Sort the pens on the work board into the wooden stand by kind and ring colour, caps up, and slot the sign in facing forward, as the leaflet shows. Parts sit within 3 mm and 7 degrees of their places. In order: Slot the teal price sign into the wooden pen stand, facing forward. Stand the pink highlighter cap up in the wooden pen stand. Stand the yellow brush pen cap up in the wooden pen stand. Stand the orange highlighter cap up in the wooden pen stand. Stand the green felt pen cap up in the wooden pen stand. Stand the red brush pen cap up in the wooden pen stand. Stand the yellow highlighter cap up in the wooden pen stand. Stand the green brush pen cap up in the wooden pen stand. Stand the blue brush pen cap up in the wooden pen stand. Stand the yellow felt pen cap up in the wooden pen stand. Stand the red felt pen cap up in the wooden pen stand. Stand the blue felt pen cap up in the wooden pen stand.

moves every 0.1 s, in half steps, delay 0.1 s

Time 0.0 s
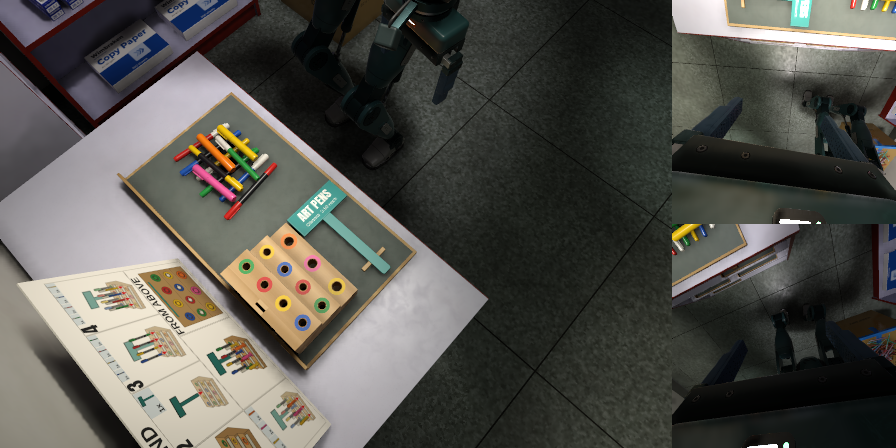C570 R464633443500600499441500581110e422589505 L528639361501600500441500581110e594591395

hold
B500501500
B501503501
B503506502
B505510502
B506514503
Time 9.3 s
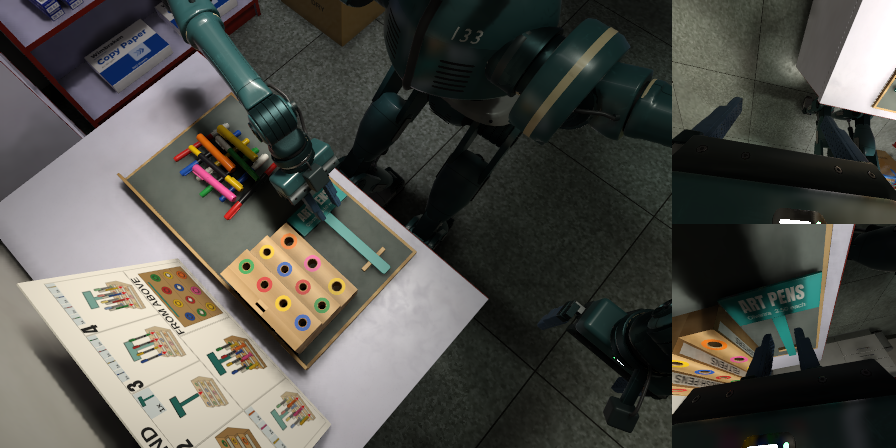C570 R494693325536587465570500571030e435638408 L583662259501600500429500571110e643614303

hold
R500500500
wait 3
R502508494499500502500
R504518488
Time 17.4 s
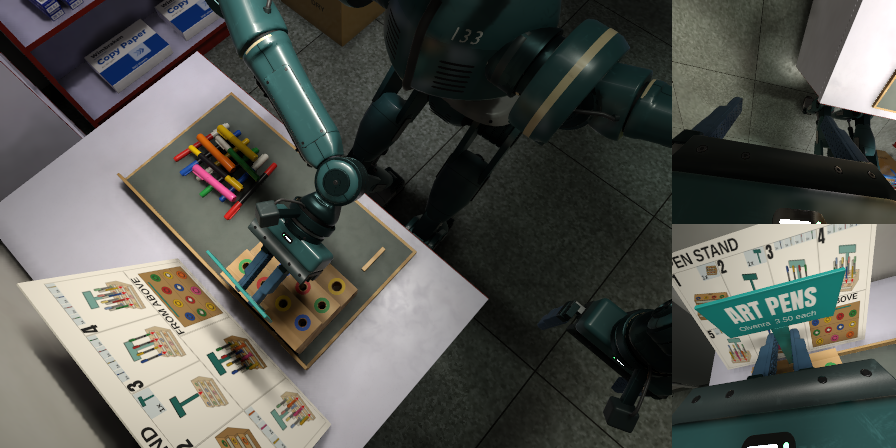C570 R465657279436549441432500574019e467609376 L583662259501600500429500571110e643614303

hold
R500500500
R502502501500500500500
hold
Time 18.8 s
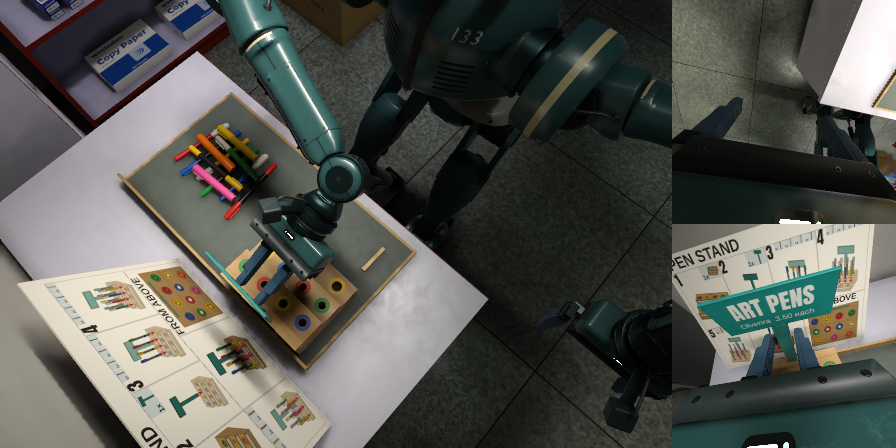C570 R467655282435549441433500574029e467607377 L583662259501600500429500571110e643614303

R499496594514520483500e477464541
R479512606522538466500
R459526605530556450500
R448536599530562437500
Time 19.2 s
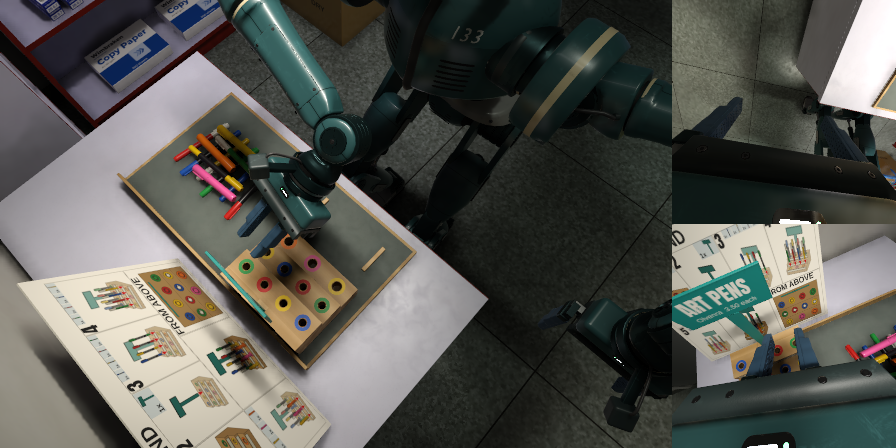C570 R461658306440576474461501592029e460603385 L583663259501600500429500571110e643614303

R444538591523564434500
R441540586514564432500
R440542580507564431500
R441542576500562433500
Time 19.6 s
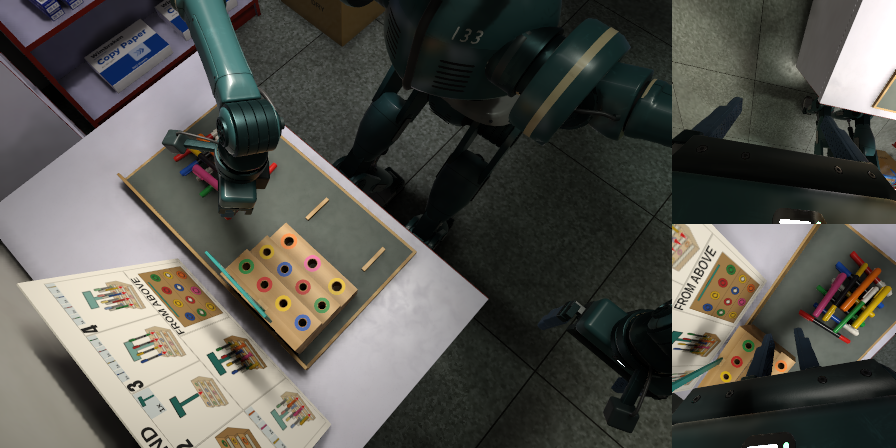C570 R448667325483598501509501600029e446613397 L583662259501600500429500571110e643614303

R442540572492558437500
R446538567485554442500
R447538565480552448500
R448542564478548454500
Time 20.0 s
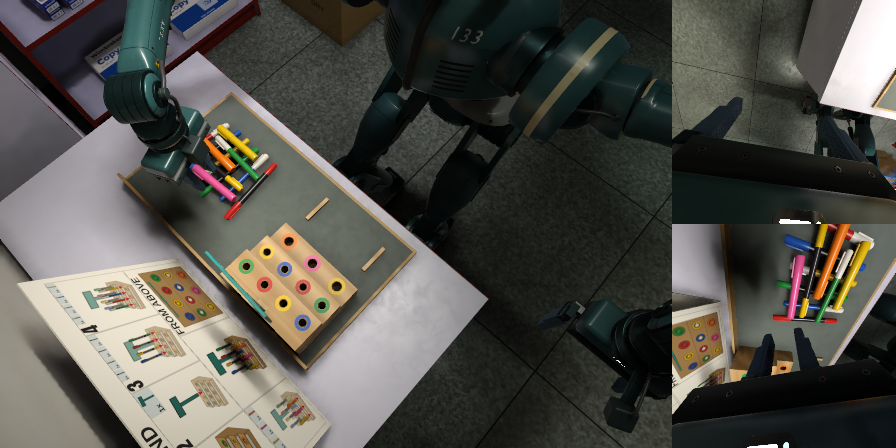C570 R435676340524596486549500587029e433626419 L583662259500600500429500571110e643614303

R449544559477542461500
R457548553483530473500
R466546542489516486500e499526558
R483536525
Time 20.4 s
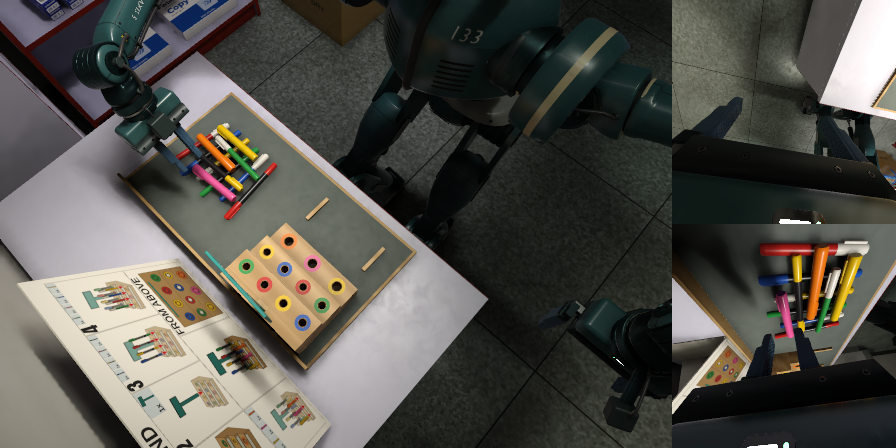C570 R427687351536588470565500576029e431636438 L583662260501600500429500571110e643614303

R495524509498502499500
R499516502
hold
R500502500
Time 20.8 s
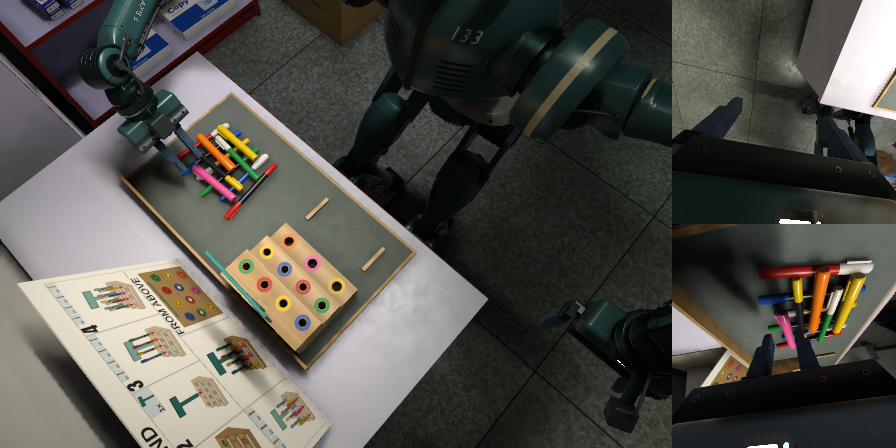C570 R426689351536588469565500576029e431637439 L583662259501600500429500571110e643614303

hold
hold
hold
R503508497
R506520492502500501500
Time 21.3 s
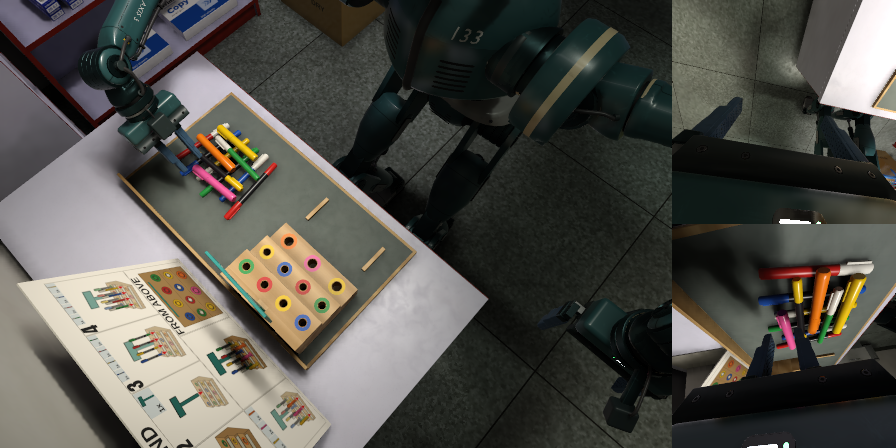C570 R427690351536588469565500576029e431638439 L583662260501600500429500571110e643614303

R509528489
R509528489
R510526490
R509520492
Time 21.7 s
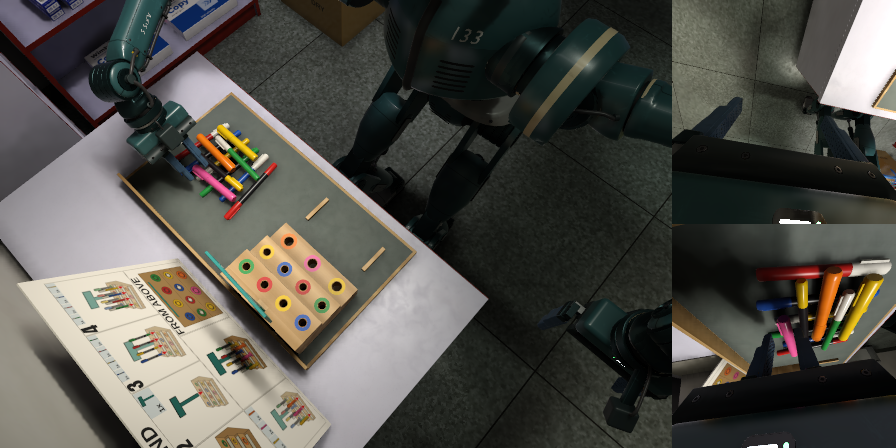C570 R429697349536588470565500576029e431640437 L583662259501600500429500571110e643614303

R507514495
R504510498
hold
hold
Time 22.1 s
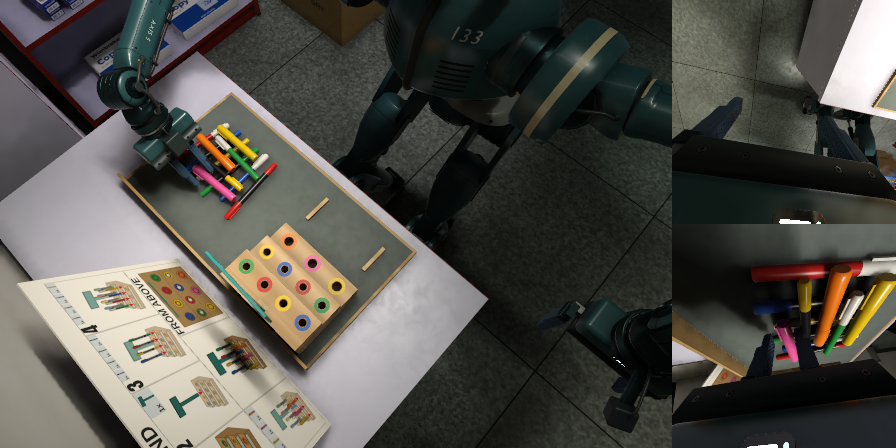C570 R430698348536588470565500576029e431641437 L583662259501600500429500571110e643614303

hold
R500500500500500500471
hold
hold
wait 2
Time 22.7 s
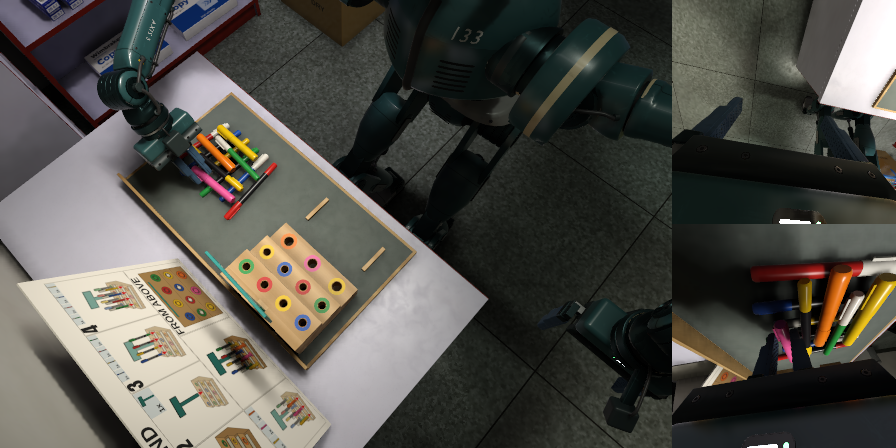C570 R430698348536588470565500576017e431641437 L583662259501600500429500571110e643614303

hold
R501492498
R501478498
R510456490502494504500
R528434479507486511500
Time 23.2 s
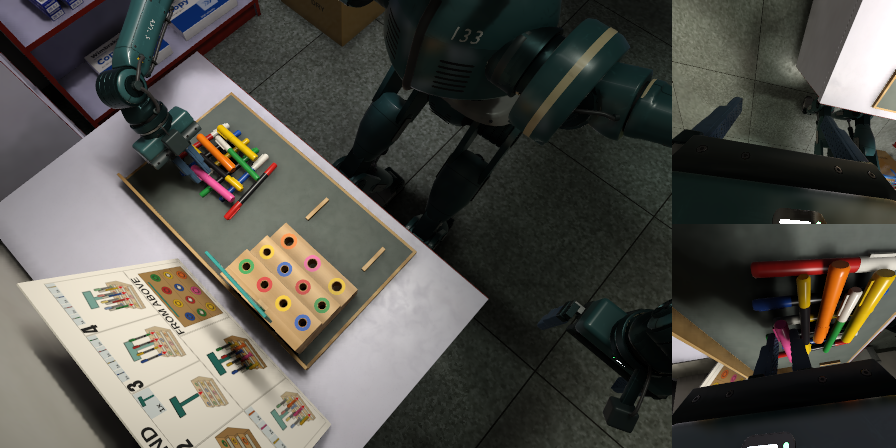C570 R431693347535589471564500577017e431639436 L583662260501600500429500571110e643614303

R543428466515474523500
R551438459522460536500e513436410
R554452456525450546500e525432396
R556460453521446553500e536436395
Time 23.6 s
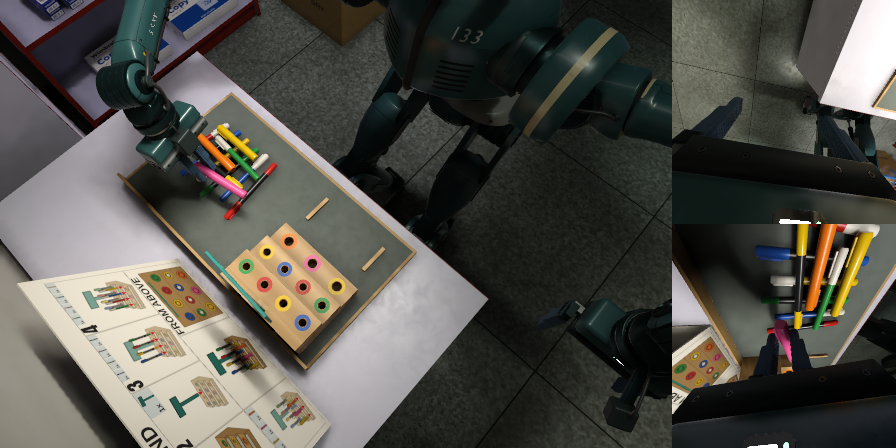C570 R441679339516598492539501592017e434626418 L583662259501600500429500571110e643614303

R560466451516444559500
R561468449511442563500
R564470446504440562500
R565474442495438563500
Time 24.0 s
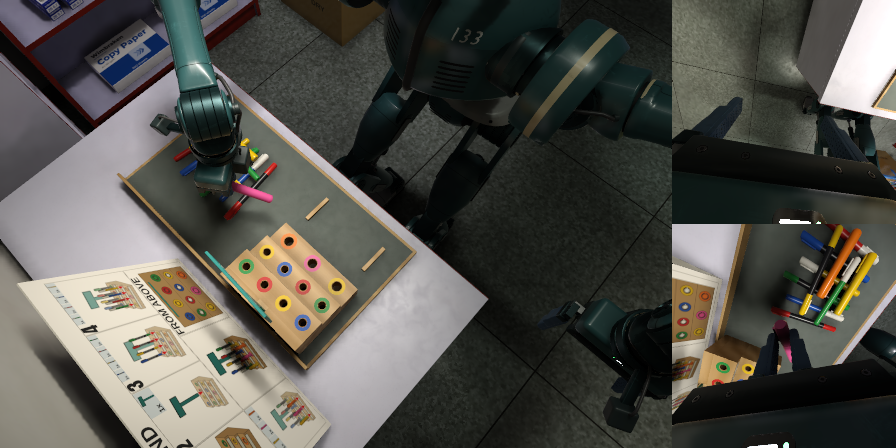C570 R455672327470595498495500600017e445613398 L583662259501600500429500571110e643614303

R566476440487438564500
R566476440480438563500
R569478437473440558500
R573480435467440553500
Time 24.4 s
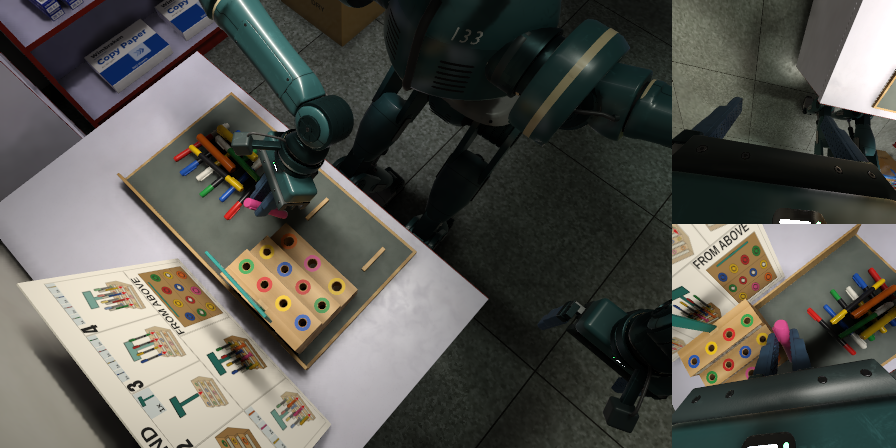C570 R469667315439573469455500589017e458605387 L583662259501600500429500571110e643614303

R570486438470452540500
R564492443481470523500
R548502456488484511500
R527510476
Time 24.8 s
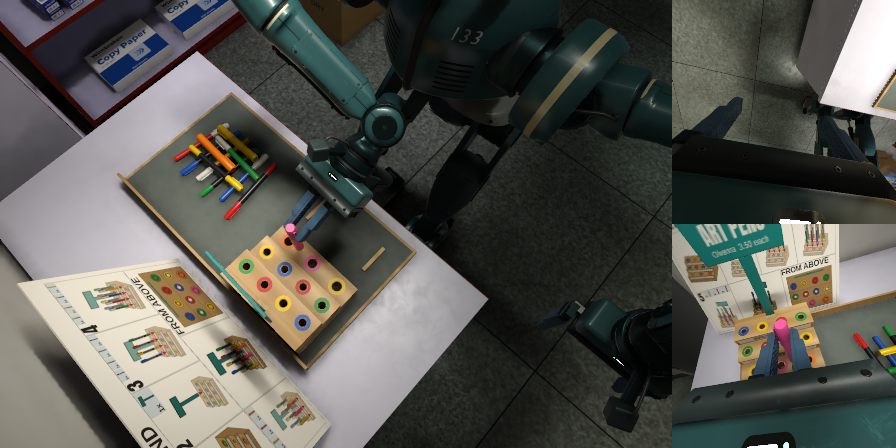C570 R484665302437548438430500571017e468604379 L583662259501600500429500571110e643614303

R510510490
R503506497
hold
hold
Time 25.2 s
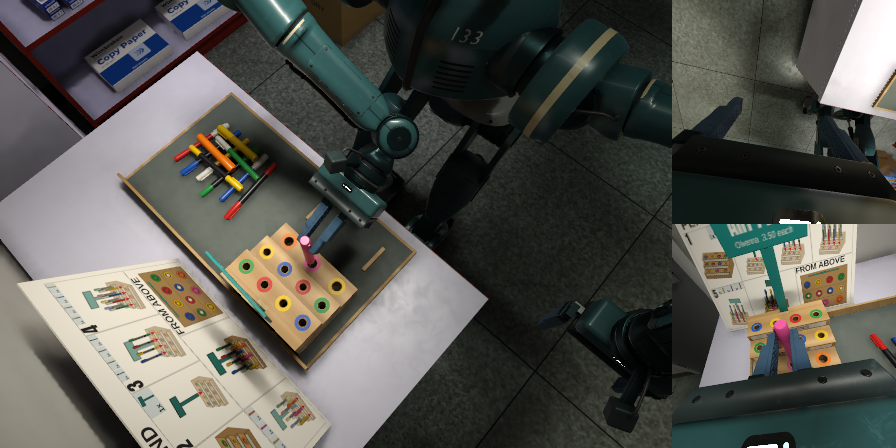C570 R486666300438546437429500570017e469605377 L583662259501600500429500571110e643614303

hold
R500500500
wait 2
R500502500
R503508500
R503510500
R503510500
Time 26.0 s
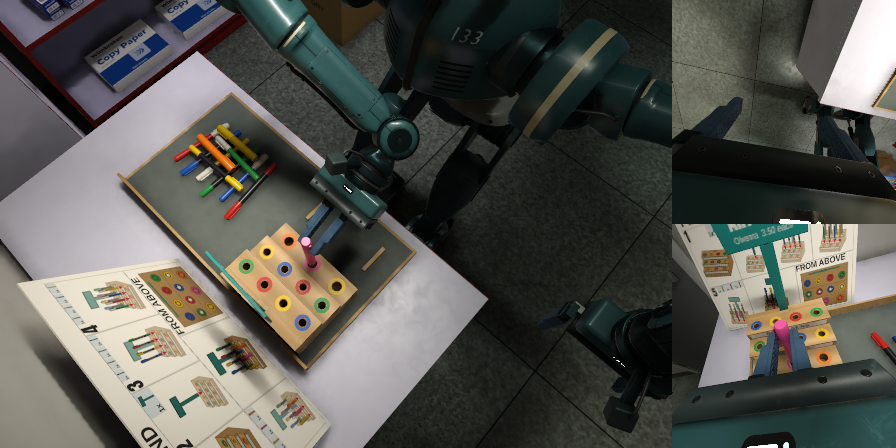C570 R486668300438547437429500570017e469606376 L583662259501600500429500571110e643614303

R500512500
R500512500
R500510500
R499510502
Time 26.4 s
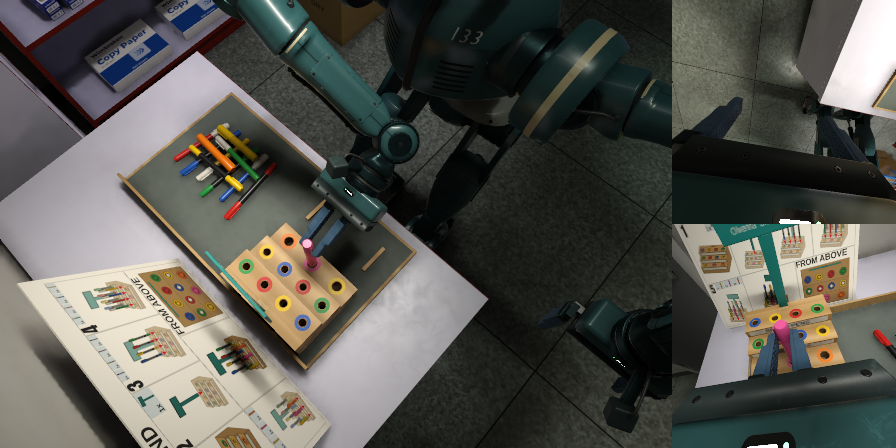C570 R487670300438546437429500570017e469607375 L583662259501600500429500571110e643614303

R499512502
R500512500
R501512498
R500512500
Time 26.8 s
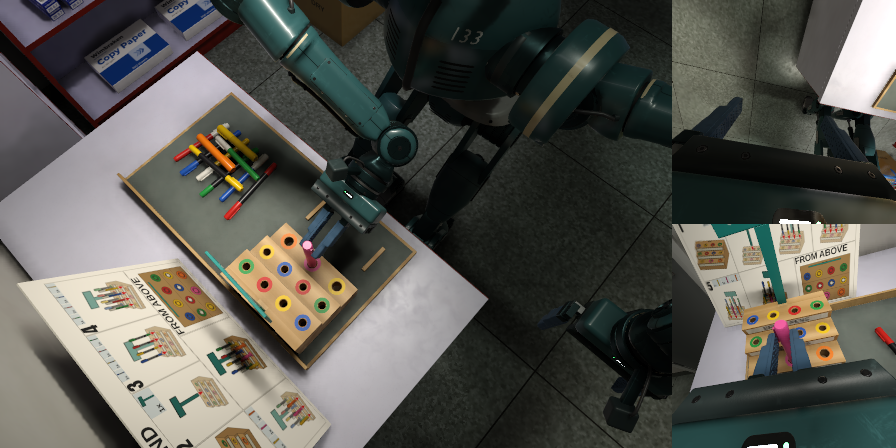C570 R487673300438547437429500570017e470609374 L583662259501600500429500571110e643614303

R500510500
R500510500
R500512500
R502512501
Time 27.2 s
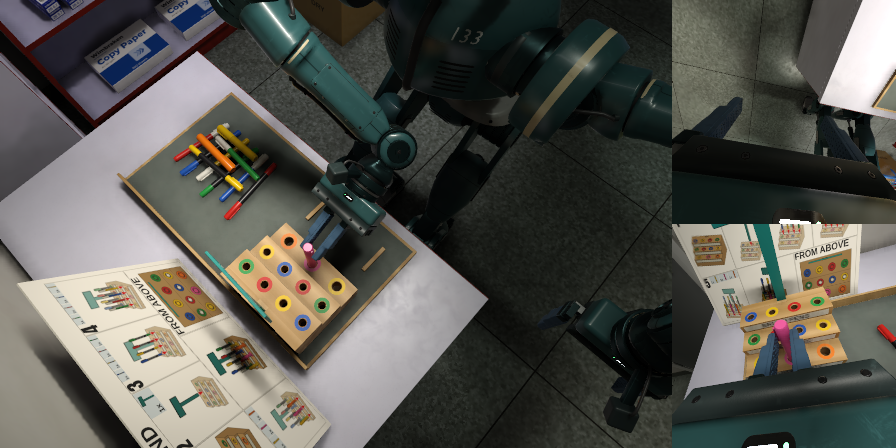C570 R486675300438546437429500570017e470610374 L583662259501600500429500571110e643614303

R502510501
R500510500
R500512500
R500512500
